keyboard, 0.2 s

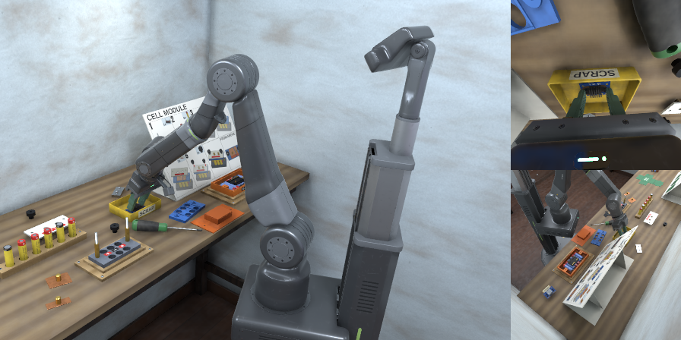R -312 744 1315, -36 91 22, -52 0 -85, 38. Base. Camera 1587, 3 41 91, 100 -8 0

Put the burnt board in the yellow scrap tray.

> r3
